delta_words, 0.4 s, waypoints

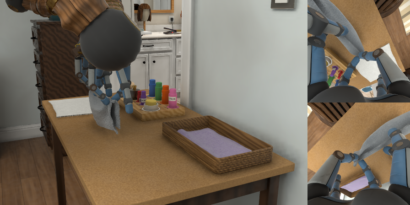R -133 278 1020, 0 100 -1, 84 1 54, 6, tips 0 -16 176, 116 0 177, 2 10 173, -116 0 177. L -214 278 1206, 0 100 0, -84 -1 -54, 2, tips 0 13 175, 116 0 177, 1 -8 173, -127 0 173. Base. Camera 408, 0 27 96, 100 0 0

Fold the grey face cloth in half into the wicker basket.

R up 23 tipaway 0 close 6t500508495i500500500m498492495r500500500 L up 23 tipaway 0 close 2t500493496i500500500m499508495r497500498 B500500500
